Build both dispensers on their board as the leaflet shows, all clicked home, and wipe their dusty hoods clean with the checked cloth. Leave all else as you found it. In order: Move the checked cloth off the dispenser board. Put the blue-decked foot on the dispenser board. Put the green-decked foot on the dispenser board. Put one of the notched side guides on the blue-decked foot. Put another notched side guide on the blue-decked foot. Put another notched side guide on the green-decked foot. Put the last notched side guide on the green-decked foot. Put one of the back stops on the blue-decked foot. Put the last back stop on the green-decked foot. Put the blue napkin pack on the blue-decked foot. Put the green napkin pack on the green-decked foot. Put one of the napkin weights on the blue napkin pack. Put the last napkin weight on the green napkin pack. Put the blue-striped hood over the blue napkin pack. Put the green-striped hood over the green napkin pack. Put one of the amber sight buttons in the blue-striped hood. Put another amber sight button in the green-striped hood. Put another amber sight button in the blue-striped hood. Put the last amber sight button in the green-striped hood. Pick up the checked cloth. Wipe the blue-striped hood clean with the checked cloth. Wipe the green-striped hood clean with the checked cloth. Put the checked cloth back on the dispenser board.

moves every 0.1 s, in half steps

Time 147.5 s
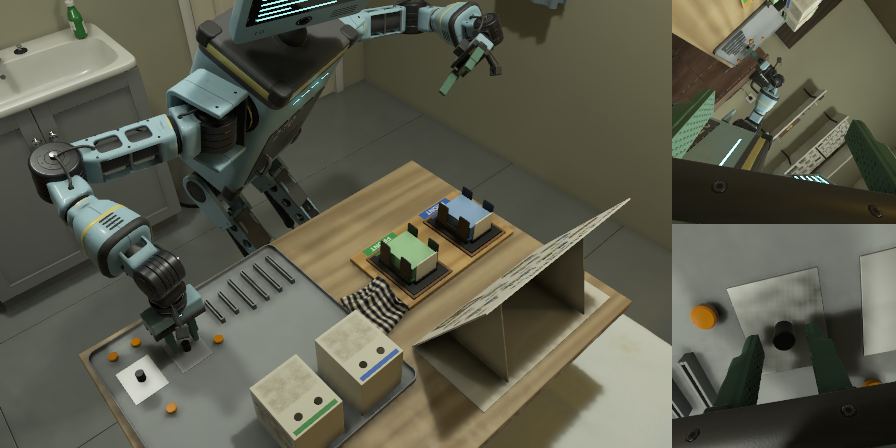C544 R417752427499600501425500434036e362675475 L572693579446520418538419455110e556698685

R500524500
R500512500
hold
hold
R498500501500500500471
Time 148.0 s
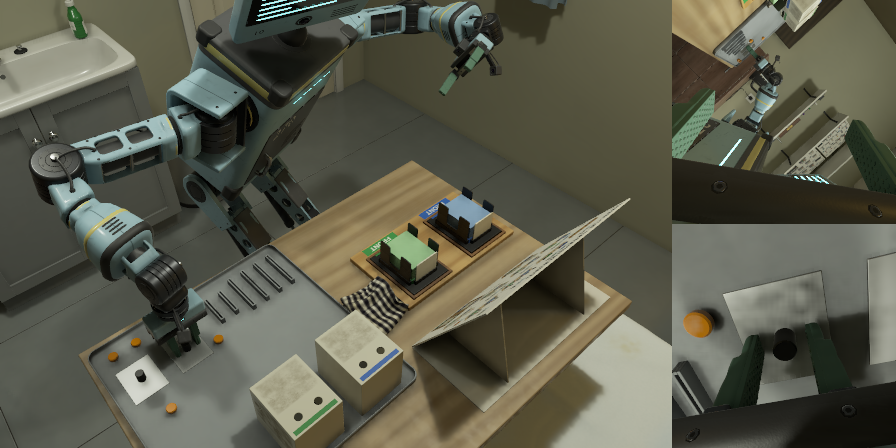C544 R417754427499600501425500434036e362675475 L572693579446520418538419455110e556698685

hold
R500500500
hold
hold
hold
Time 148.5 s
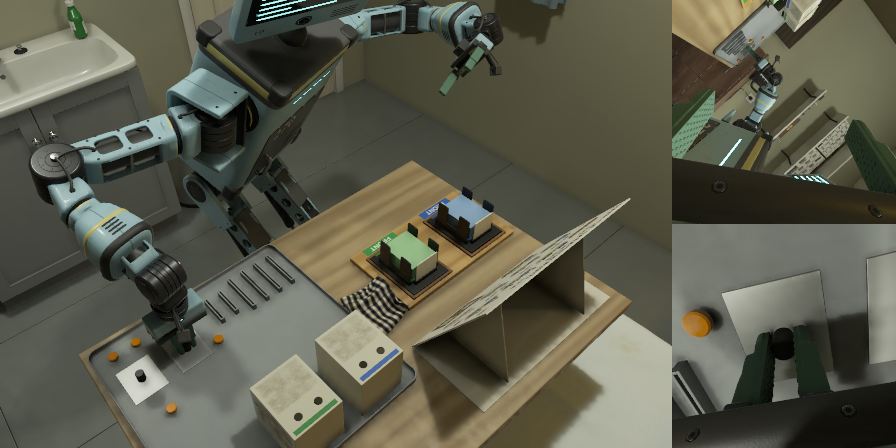C544 R417754427499600501425500434017e362675475 L572693579446520418538419455110e556698685

R502480501
R507460502
R520444511
R541440522e501500498
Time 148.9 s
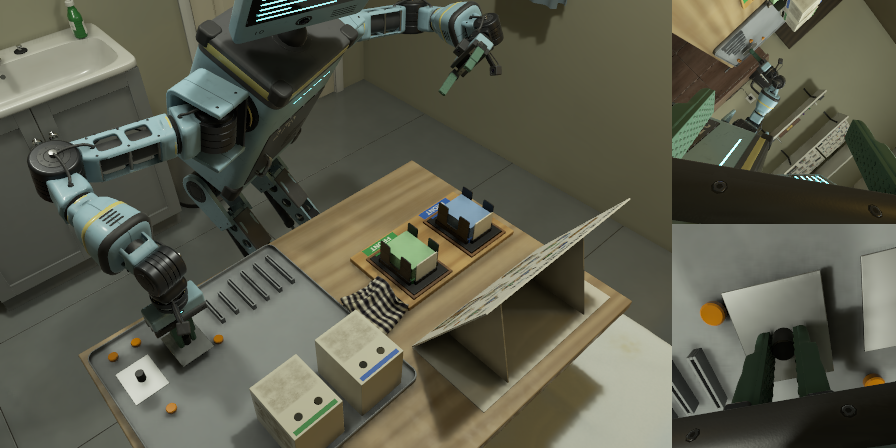C544 R419747428499600501425500434017e362674476 L572693579446520418538419455110e556698685

R570450534e513508480
R599462547e530510458
R613470555e548514441
R617476560
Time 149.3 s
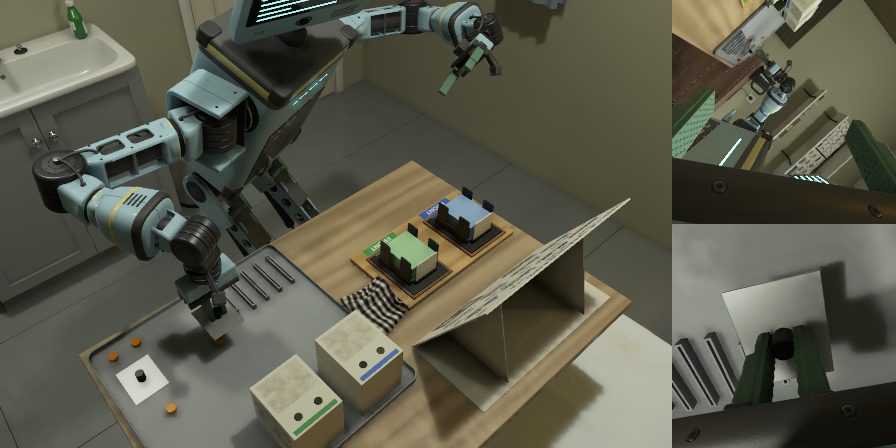C544 R437738437499600501425499434017e368676468 L572693579446520418538419455110e556698685

R619474562500502500500
R617476560
R617476560
R617474562
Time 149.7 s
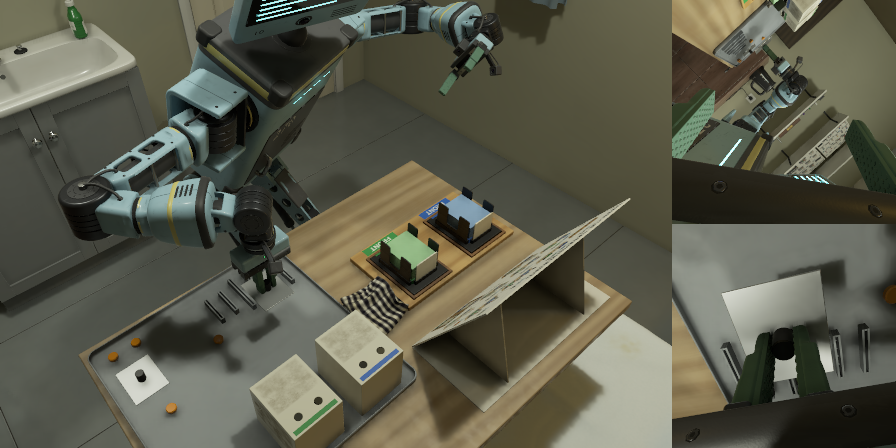C544 R462733451498600500424499435017e386680452 L572693579446520418538419455110e556698685

R617474560502502499500
R617474560
R617476560e643512462
R617476560e645500476
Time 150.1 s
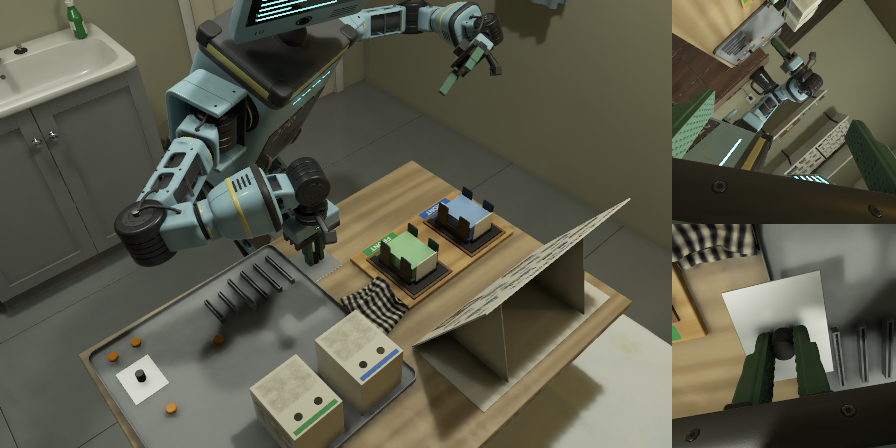C544 R484728462499600501424500435017e415685441 L572693579446520418538419455110e556698685

R617478560
R619484562
R619492562499502498500
R619496560
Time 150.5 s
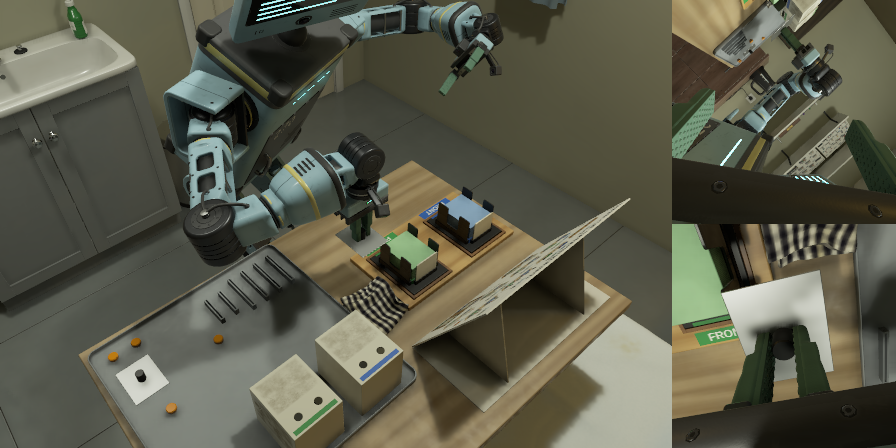C544 R513725477498600501423499436017e446685441 L572693579446520418538419455110e556698685

R619498560
R619500562e622494549
R619500562e616490558
R619500560e608492567
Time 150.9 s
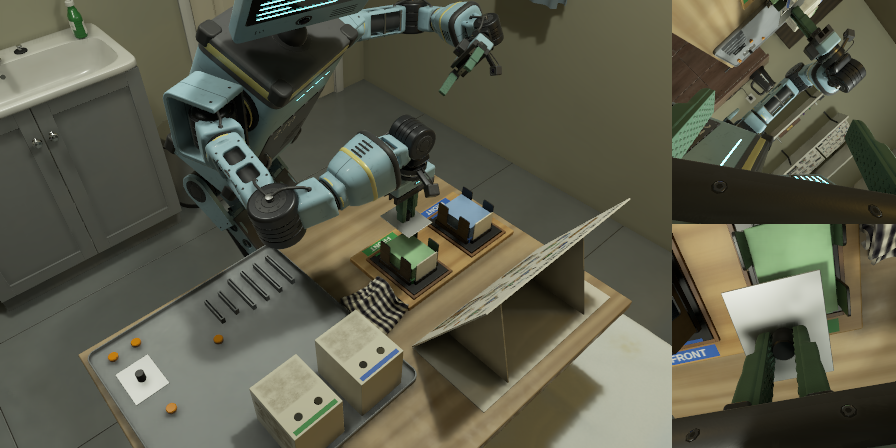C544 R538724490498600501423499436017e473684452 L572693579446520418538419455110e556698685

R619500560499502498500e605492578
R616502558e597486585
R609504554e585486588
R597508547
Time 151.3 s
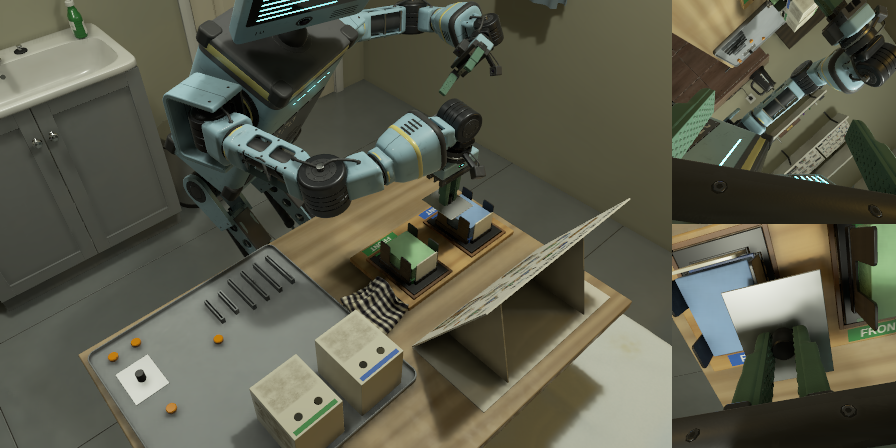C544 R560725502498600501422499437017e495682470 L572694579446520418538419455110e556698685

R572514534
R545518518
R520512505
hold
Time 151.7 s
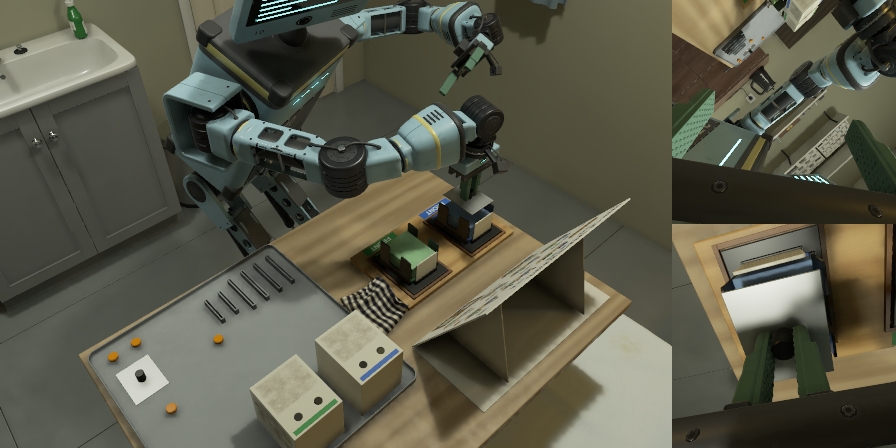C544 R573728509499600501423499437017e502682481 L572693579446520418538419455110e556698685

hold
hold
R498508501
R497518503
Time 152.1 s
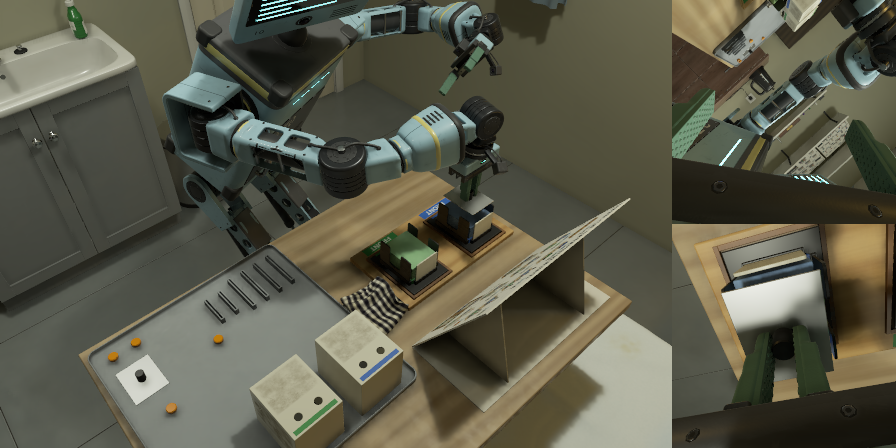C544 R573728509499600501423500437017e502682481 L572693579446520418538419455110e556698685

R497526503
R500528500
R502530499
R502528499
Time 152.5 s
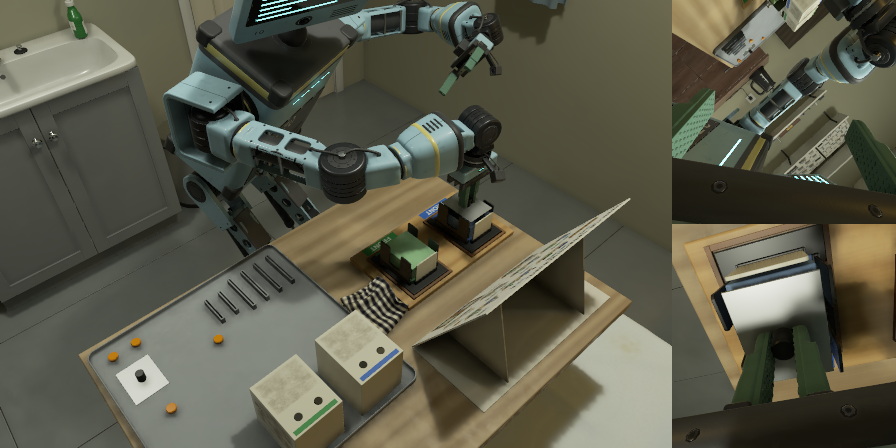C544 R573735509499600501423500437017e502685480 L572693579446520418538419455110e556698685

R500522500
R499514498
hold
R500502500
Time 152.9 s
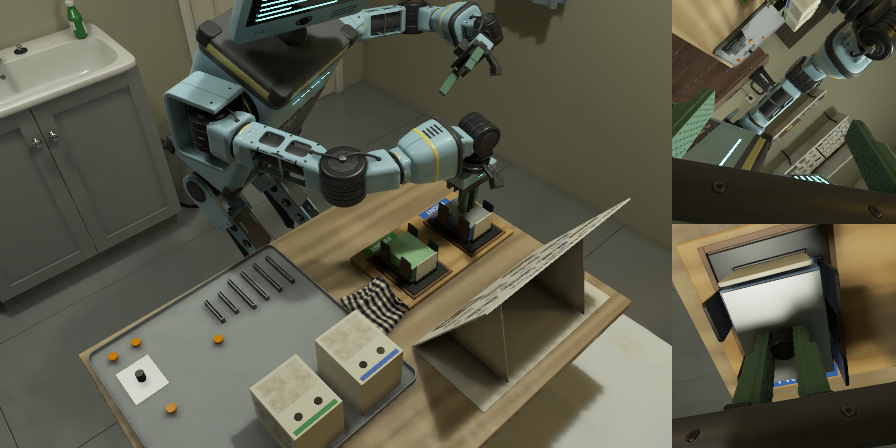C544 R573738509499600501423500437017e502687480 L572693579446520418538419455110e556698685

hold
hold
R500502500500500500515
R500502500500500500513
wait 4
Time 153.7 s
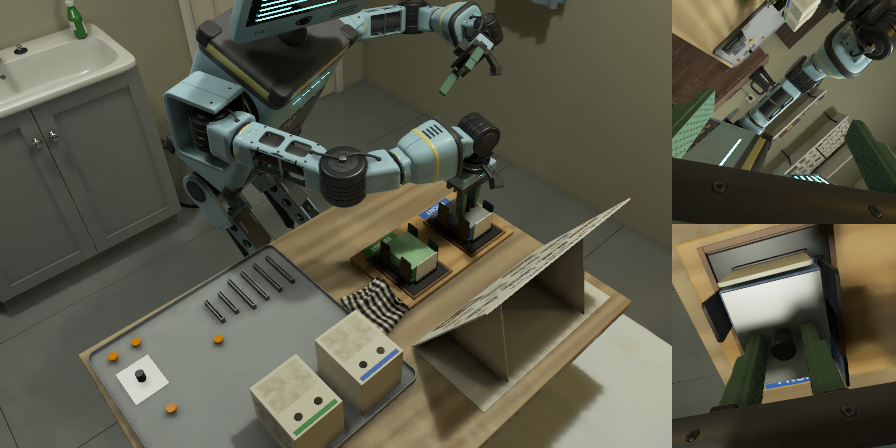C544 R573738509499600501423500437030e502687480 L572693579446520418538419455110e556698685

R500478500
R498454499
R485438492
R465440481500500500503
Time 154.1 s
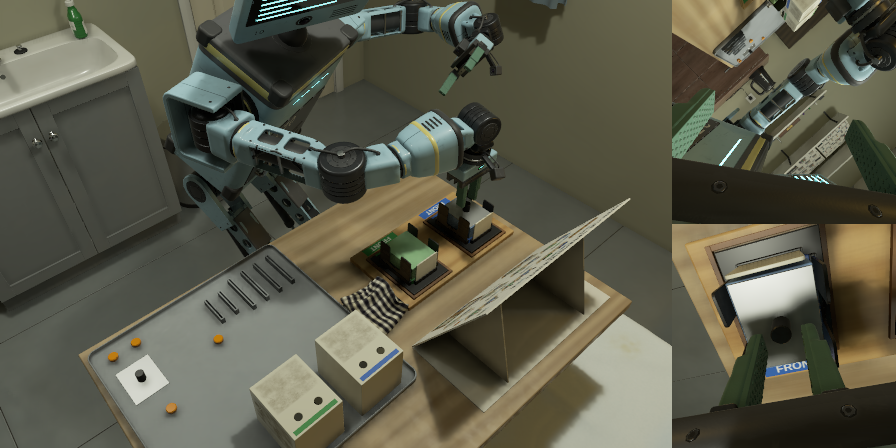C544 R572730508499600501423500437030e501683479 L572693579446520418538419455110e556698685

R436458464
R409480449
R389494438
R379500432501498502503
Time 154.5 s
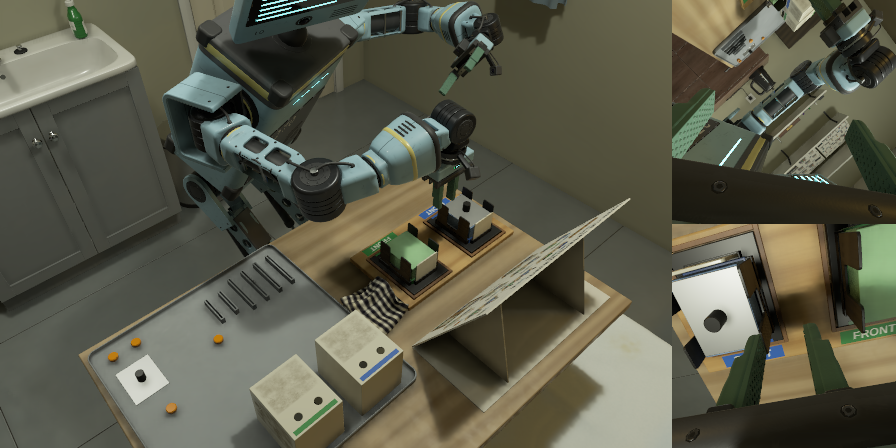C544 R554724498500600500423500437033e487682462 L572693579446520418538419455110e556698685

R372504430
R375504432
R374502430
R375502432
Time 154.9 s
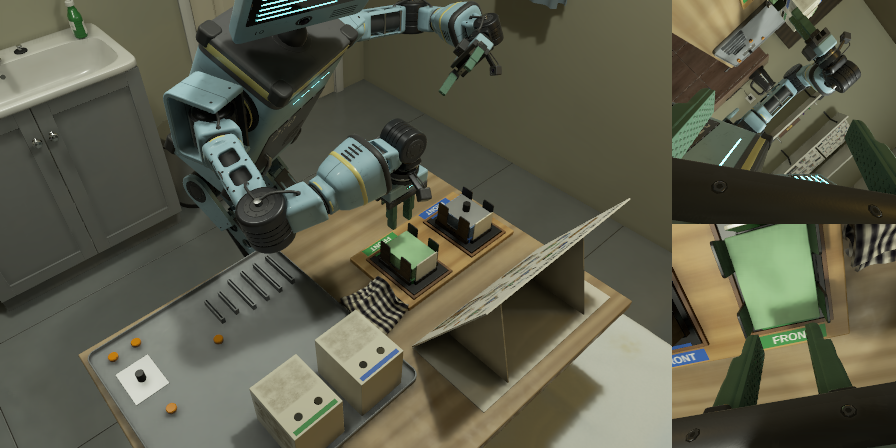C544 R528724483500600500423500436036e462685446 L572693579446520418538419455110e556698685

R375504432
R377508431
R374510430502498501500
R377512431
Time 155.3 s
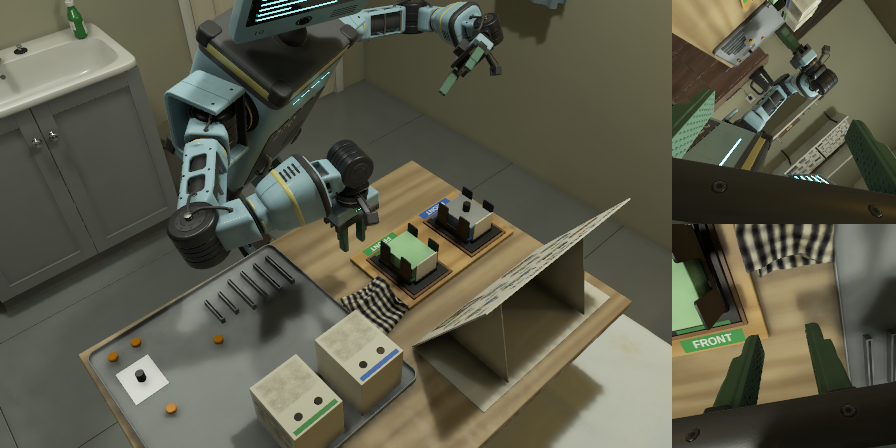C544 R501726468500600501423500436036e431686439 L572693579446520418538419455110e556698685

R374514430
R374514430
R375512432
R375514432498498501500
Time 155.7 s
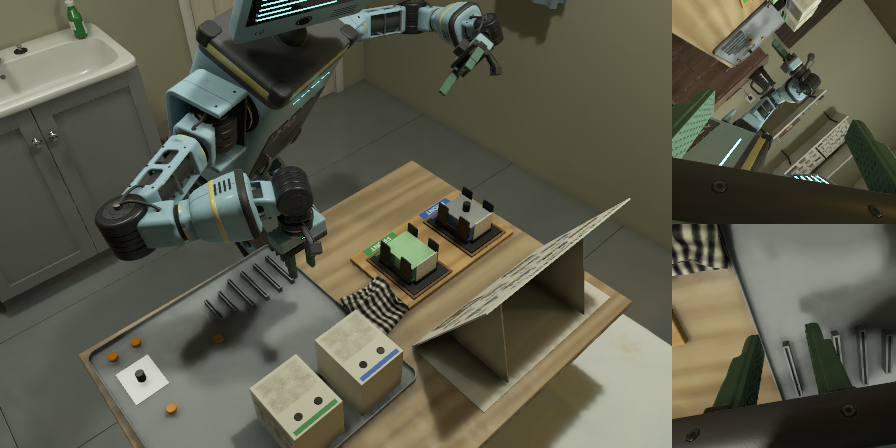C544 R475728453500600501424500435036e398682446 L572693579446520418538419455110e556698685

R377514431e379476565
R377512431e394480572
R377512431e410486571
R375514432
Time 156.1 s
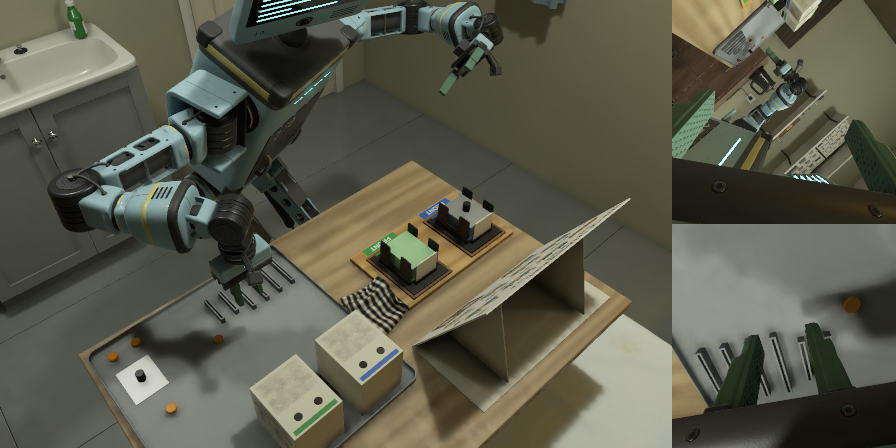C544 R448731438500600501424500435036e375678461 L572693579446520418538419455110e556698685

R377514431
R377514431
R377512433e464494548
R377512433498498501500e472502539
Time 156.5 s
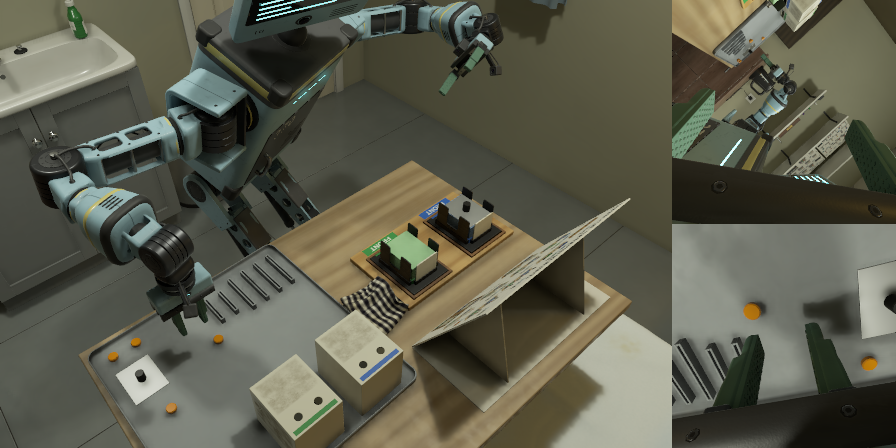C544 R422734423500600501424501435036e363675473 L572693579446520418538419455110e556698685

R384512437e482500526
R394510441e490498515
R419510456e495502505
R451506472e498506501
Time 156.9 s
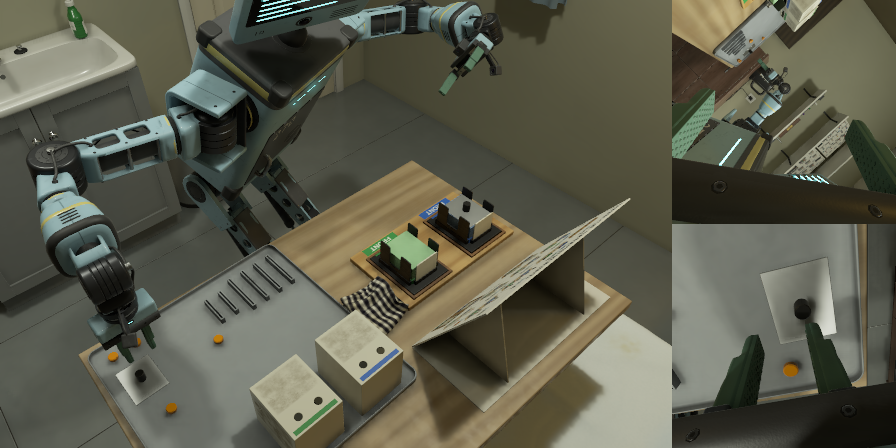C544 R400736411500600501425501434036e360675477 L572693579446520418538419455110e556698685

R477502486
hold
hold
hold
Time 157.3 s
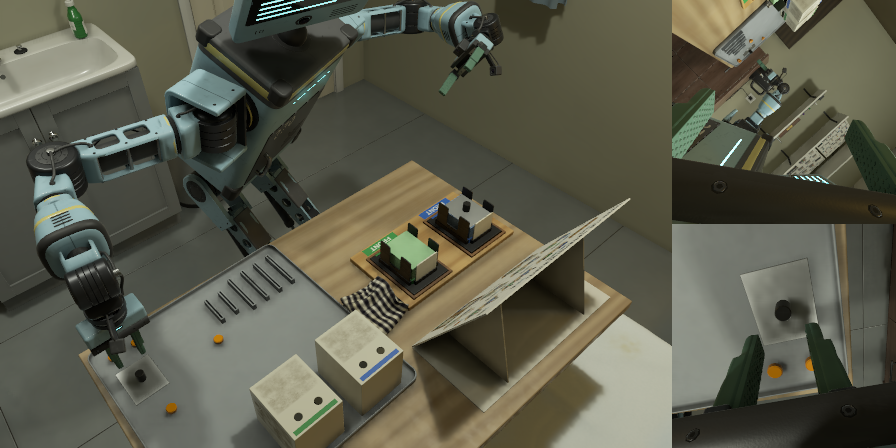C544 R397737410500600500425500434036e360676477 L572693579446520418538419455110e556698685

R502514499501500502500
R502530499
R502544499
R500554500500498500500
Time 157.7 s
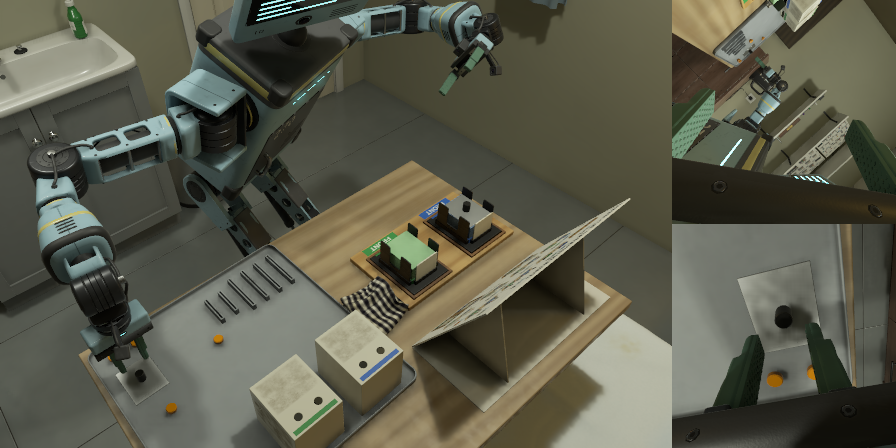C544 R397742410499600501425500434036e361676476 L572693579446520418538419455110e556698685

R500556500
R500552500e504514493
R500540500
R500526500
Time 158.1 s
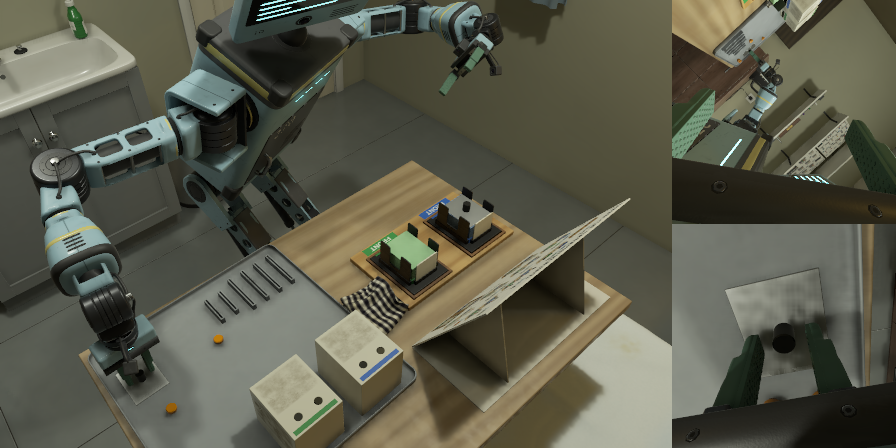C544 R397753410499600501425500433036e362678474 L572693579446520418538419455110e556698685

R501512502
hold
R500500500
R499500498500500500471
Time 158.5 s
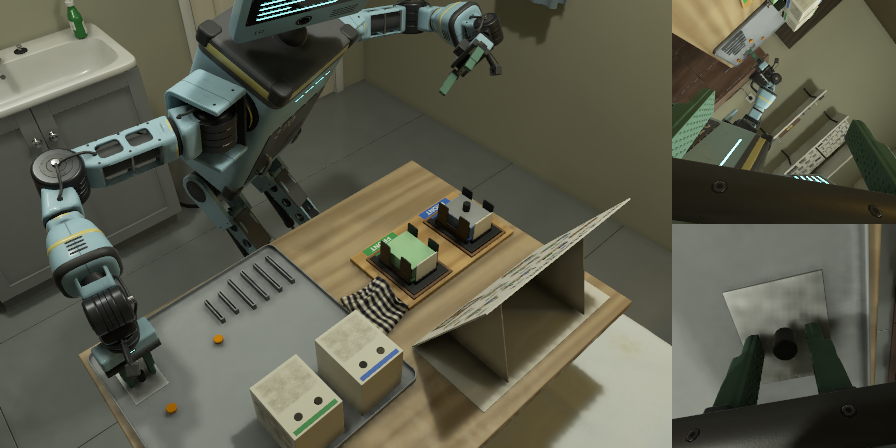C544 R397755410499600501425500433036e362678474 L572693579446520418538419455110e556698685

R500500500
hold
hold
hold
hold
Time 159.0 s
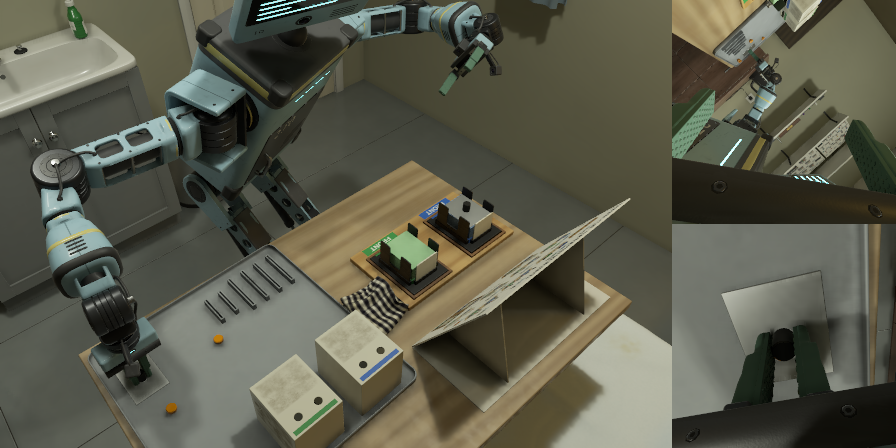C544 R397755410499600501425500433017e362678474 L572693579446520418538419455110e556698685

R504480501
R512460507
R534450517
R560448529e499496502
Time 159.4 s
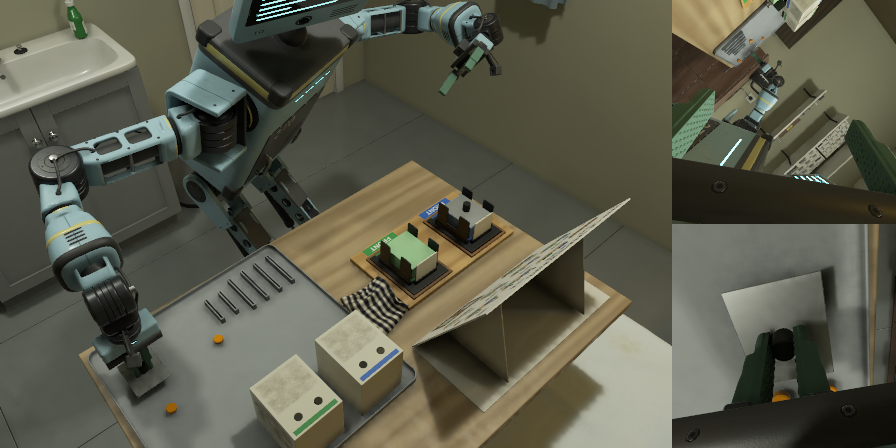C544 R401748411499600501425500434017e362676475 L572693579446520418538419455110e556698685

R589458541e507500490
R612468551500502500500e515502479
R620476557e524500468
R621478559e536504457
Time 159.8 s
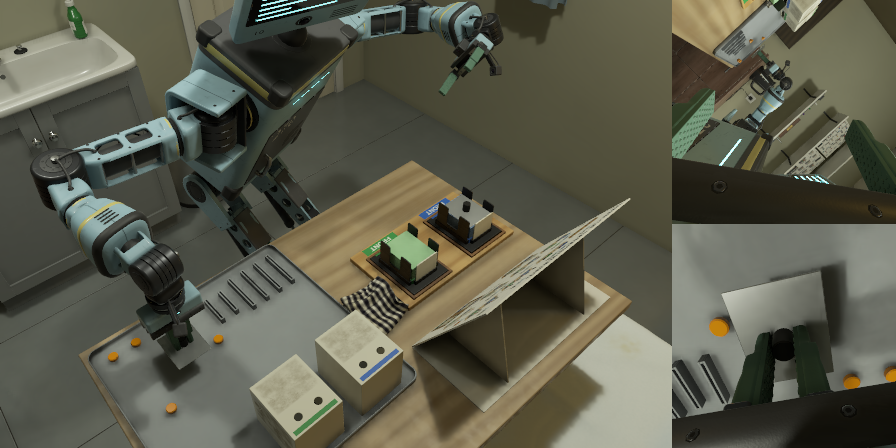C544 R423740422499600500425499434017e365676471 L572693579446520418538419455110e556698685

R621480559e545512448
R625478558
R625478558
R621478559502502499500
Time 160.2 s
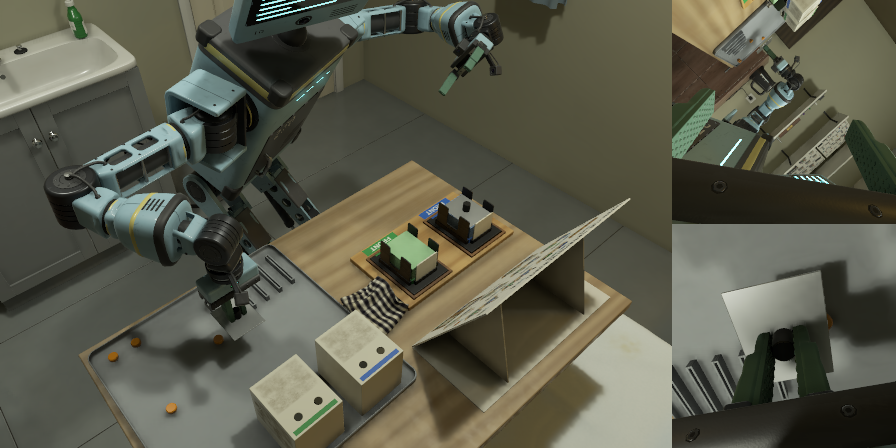C544 R448736435498600500425499434017e376679459 L572693579446520418538419455110e556698685

R621478559
R621478559
R623478559
R623478561
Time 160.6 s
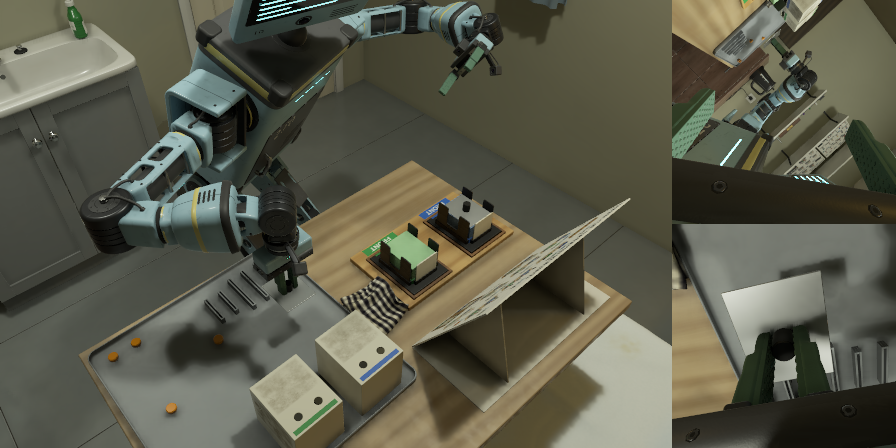C544 R474731447498600501424499435017e398682446 L572693579446520418538419455110e556698685

R621478559e632510460
R621478559e635502472
R621478559
R618482558
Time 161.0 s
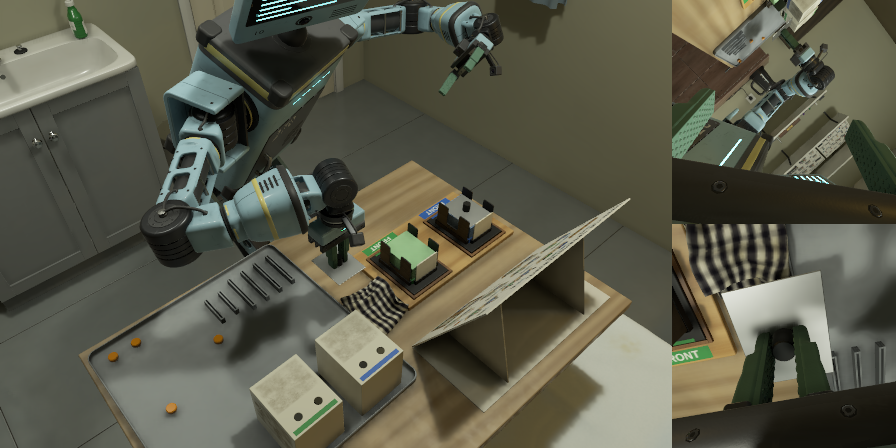C544 R500727460498600501424499435017e427684439 L572693579446520418538419455110e556698685

R623486559500502500500
R620494557
R613502555e618496529
R602508550
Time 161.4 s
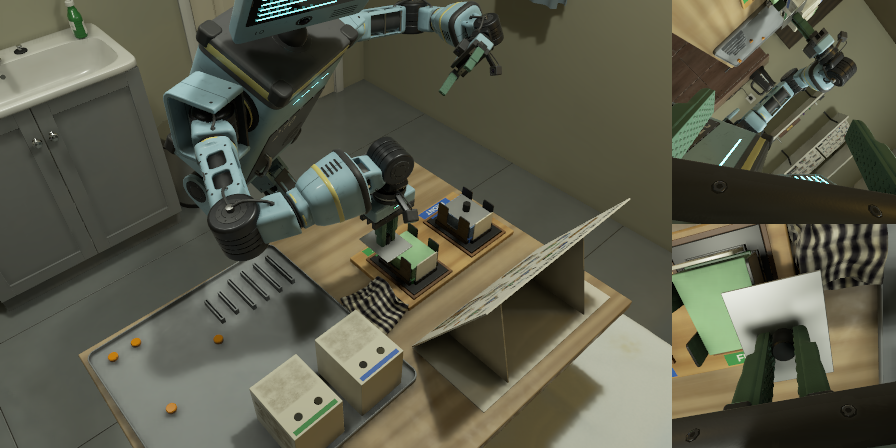C544 R525725473497600501424499436017e456684444 L572693579446520418538419455110e556698685

R572514536
R546518522
R521512509
hold
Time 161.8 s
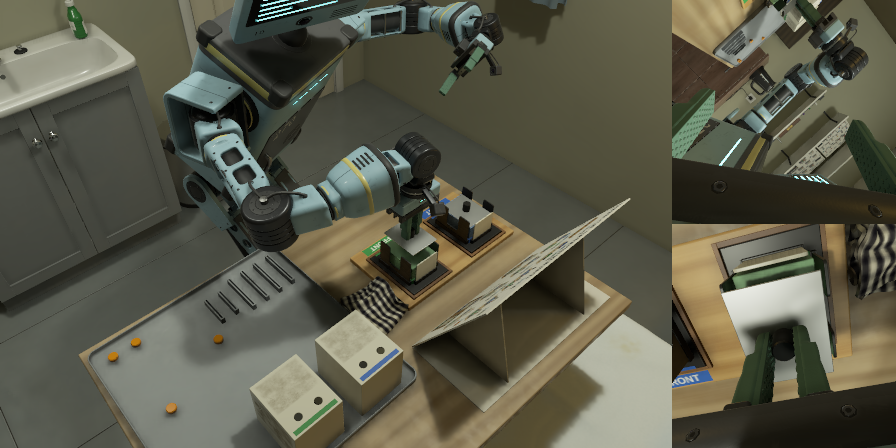C544 R537728479498600501424499436017e468685448 L572693579446520418538419455110e556698685

hold
hold
hold
R498508499
R496516499501500498500
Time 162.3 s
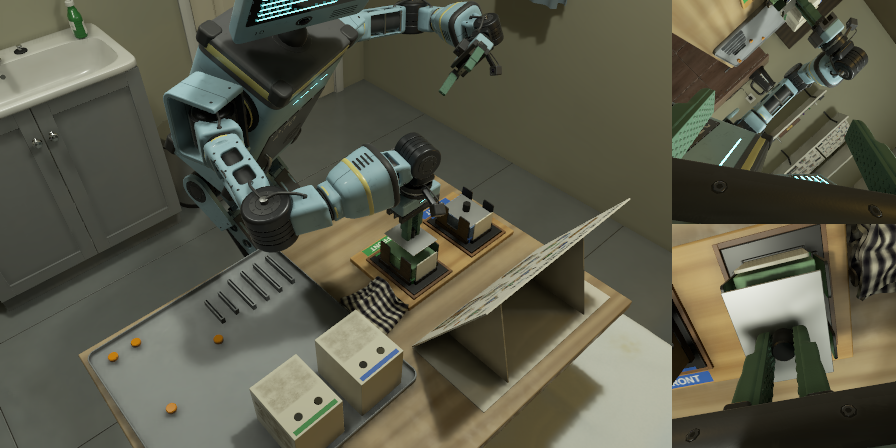C544 R537729478498600501424499436017e467685448 L572693579446520418538419455110e556698685

R496524501
R498528501
R500530500
R501528498
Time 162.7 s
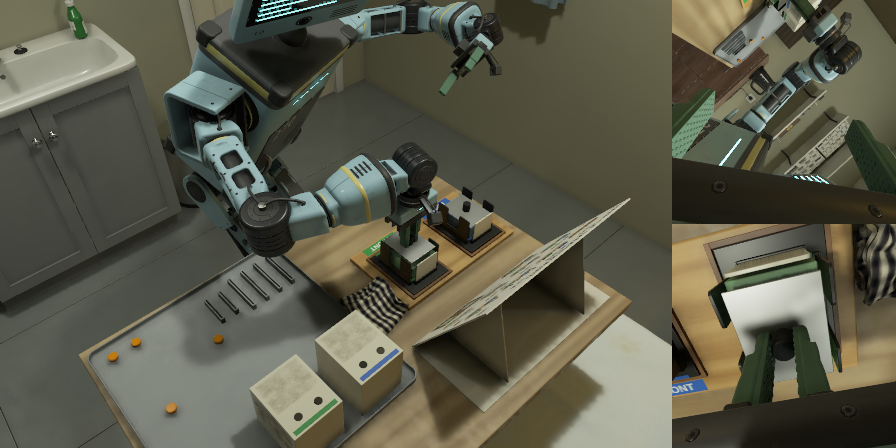C544 R536735478499600501424500435017e466688448 L572693579446520418538419455110e556698685

R501520498
R502514499
R500508500
R500502500
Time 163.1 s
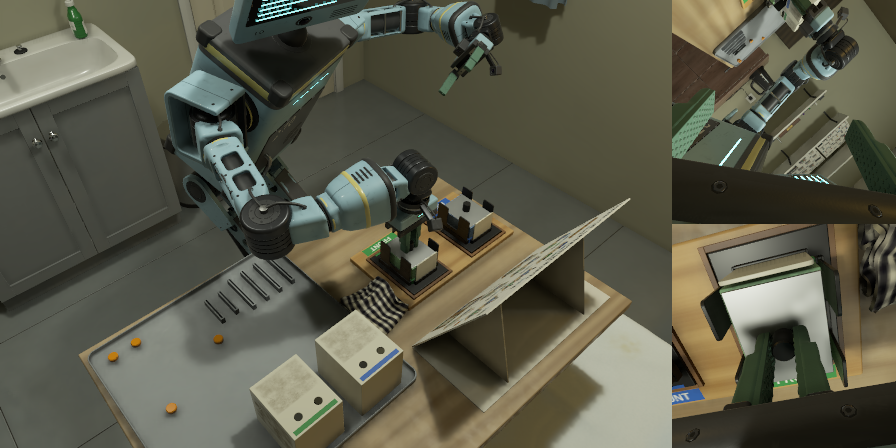C544 R536738478499600501423500436017e466690448 L572693579446520418538419455110e556698685

hold
hold
R500502500500500500514
R500502500500500500513
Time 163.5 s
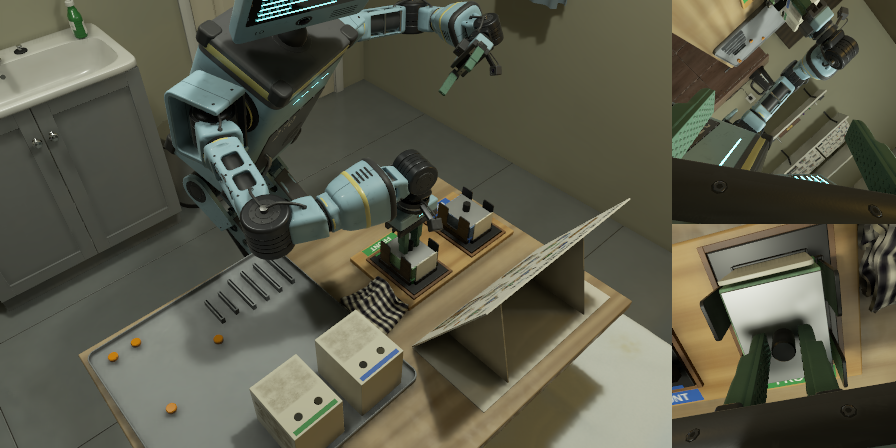C544 R536738478499600501424500436031e466690448 L572693579446520418538419455110e556698685

hold
hold
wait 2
R500480500
R499458496
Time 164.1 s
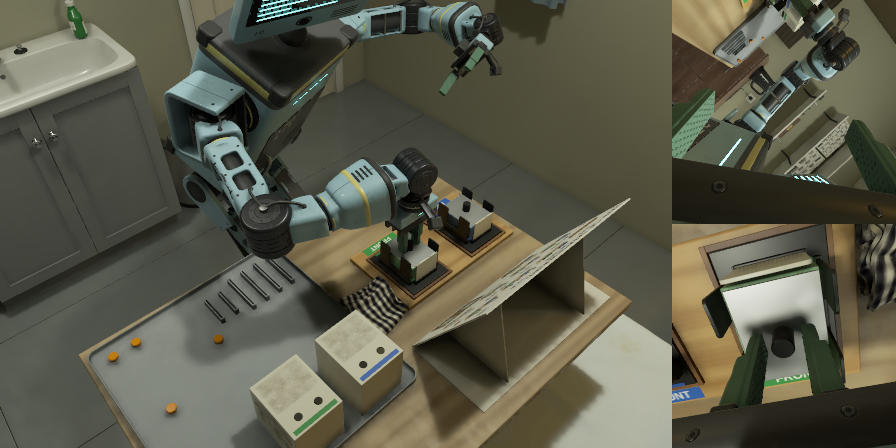C544 R536735478499600501424500436030e466689448 L572693579446520418538419455110e556698685

R494438487
R485434469500500500523
R472444439
R460462410500500500540
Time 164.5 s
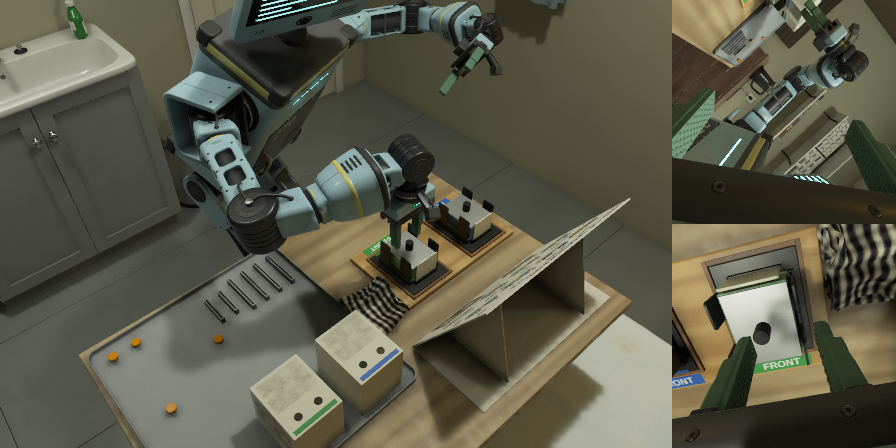C544 R532723468499600501424500435057e462684446 L572693579446520418538419455110e556698685

R450476389500500500540e431484476
R447480380500498500540e432486480
R446484376500498500532e437490484
R446488374
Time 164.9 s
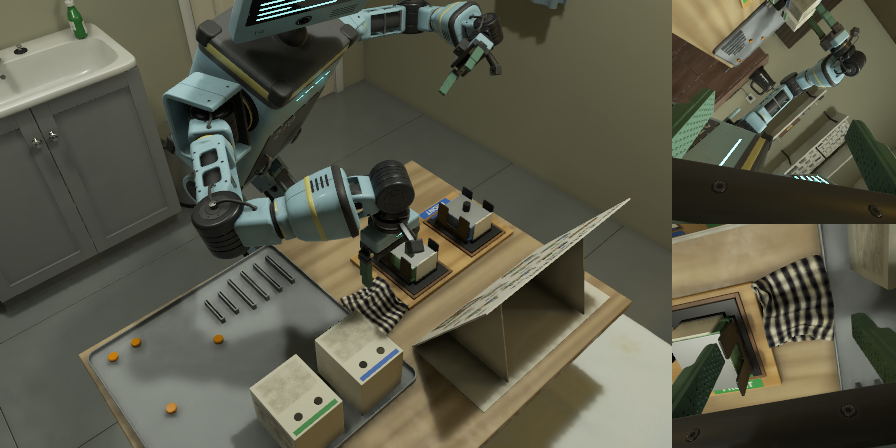C544 R521719443500600502424501435110e447681441 L572693579446520418538419455110e556698685

R444490377
R447488378498498501500
R449490386
R454492395
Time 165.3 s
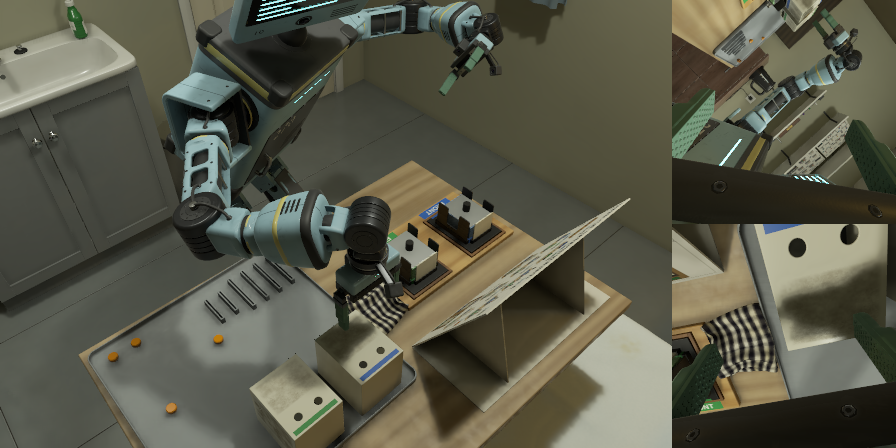C544 R510717417500600501425501434110e439680440 L572693579446520418538419455110e556698685

R466494422
R477496448
R489498476
hold
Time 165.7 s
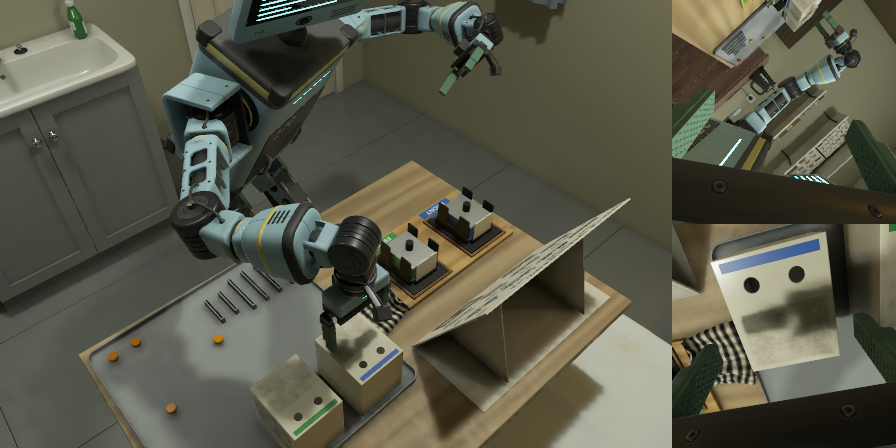C544 R506716408500600501425501434110e439679440 L572693579446520418538419455110e556698685

hold
hold
R502518499
R504534499
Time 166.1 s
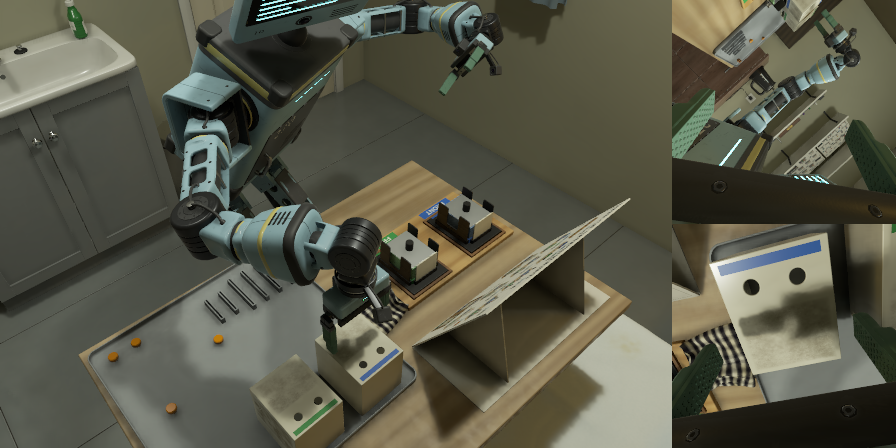C544 R506719408499600501425500434110e438680440 L572693579446520418538419455110e556698685

R504542499
R504540499
R502534499
R500528500
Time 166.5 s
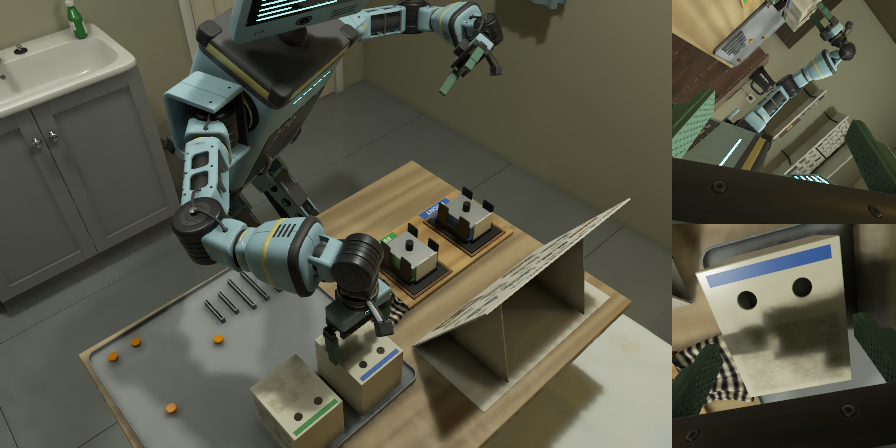C544 R507726408499600501425500434110e438683440 L572693579446520418538419455110e556698685

R500524500
R500524500
R500528500
R500532500
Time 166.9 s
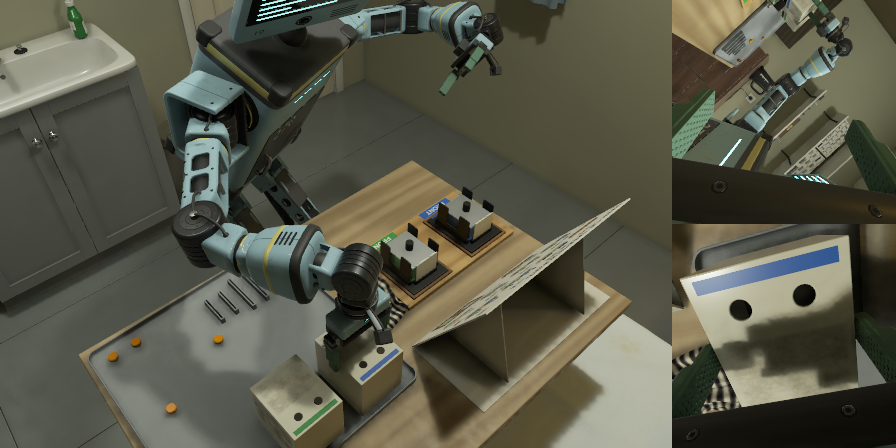C544 R507732408499600501425500434110e437685440 L572693579446520418538419455110e556698685

R500528500
R501520502
R501510502498500499500
hold
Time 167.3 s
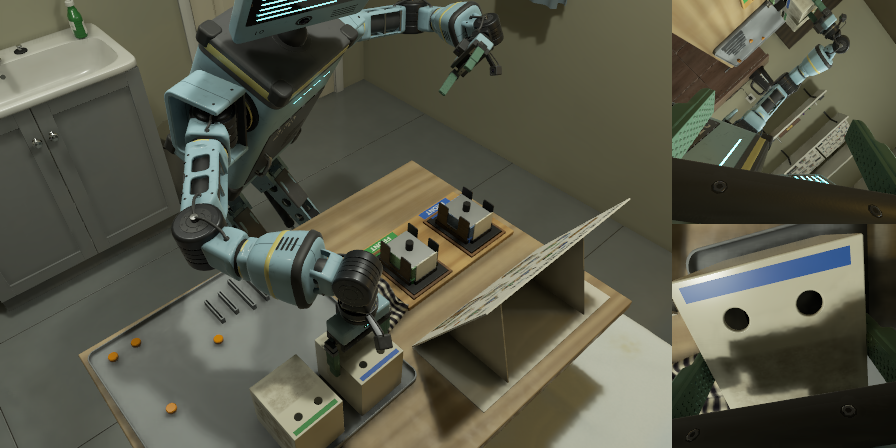C544 R507736408500600500425500434110e437687440 L572693579446520418538419455110e556698685

R499500498500500500500
R499500498500500500484
hold
hold
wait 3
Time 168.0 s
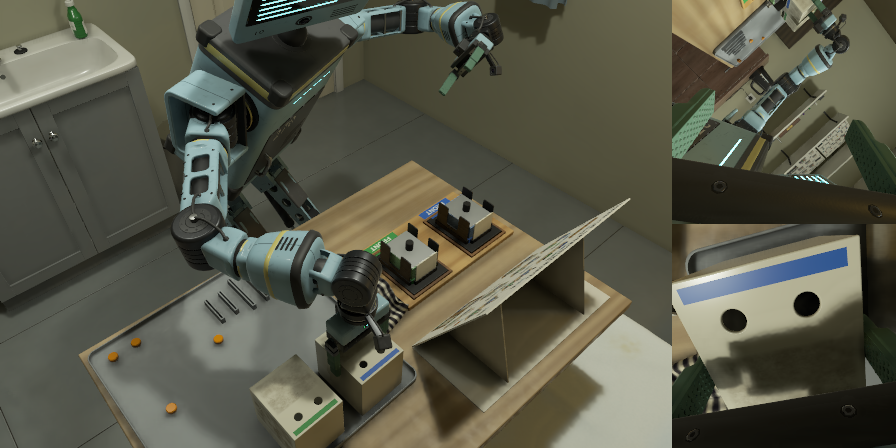C544 R507736408500600500425500434106e437687440 L572693579446520418538419455110e556698685

R501478504e498486501
R501454512e499476498
R504426536
R505416563
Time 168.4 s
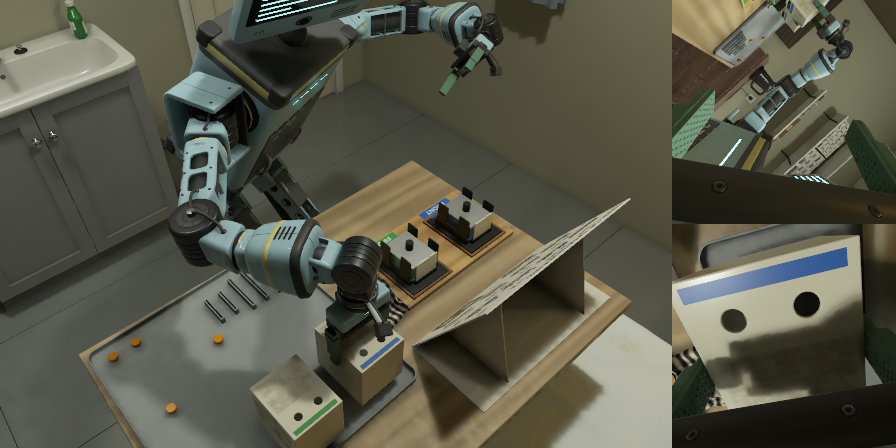C544 R507728411500600500425500434106e436683440 L572694579446520418538419455110e556698685

R512416592502500499500
R517430618
R522444629
R527452634
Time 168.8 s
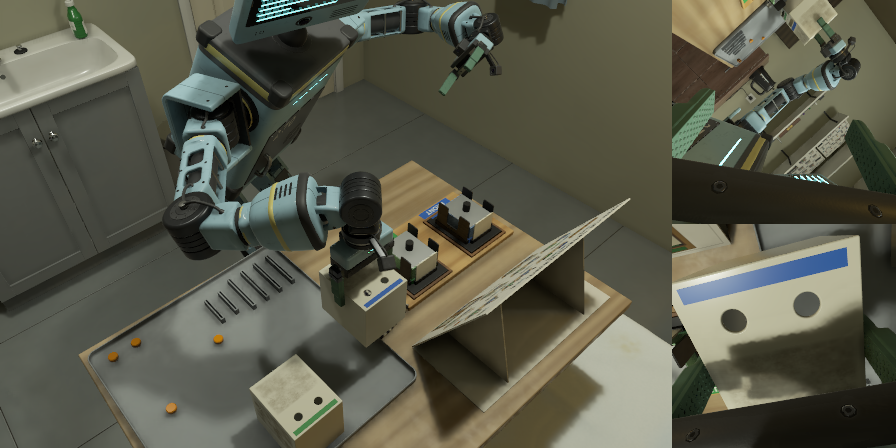C544 R510712434500600500425500434106e436679440 L572693579446520418538419455110e556698685

R536460633500502500500e541468505
R545466635e555458509
R556476630e571454517 Le500496500
R570486628e588464525
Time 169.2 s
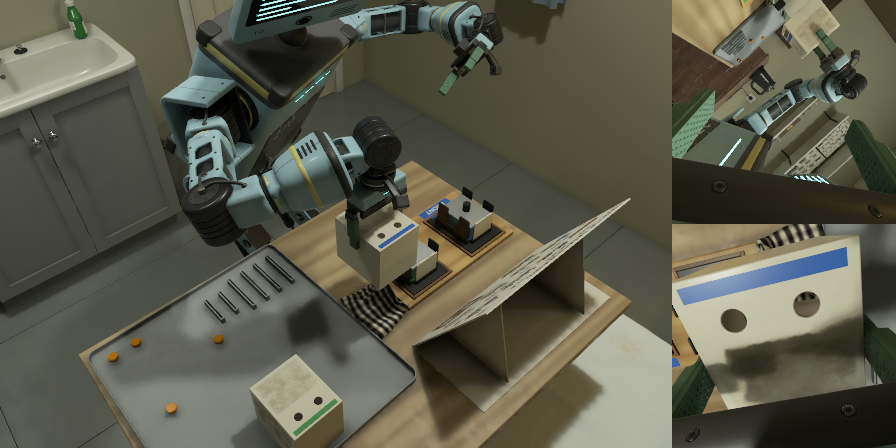C544 R517706458500600499424500435106e447671442 L572693579446520418538419455110e556698685

R581496618502502501500e603474535
R591498609e608480544
R602498602
R607500592499500498500
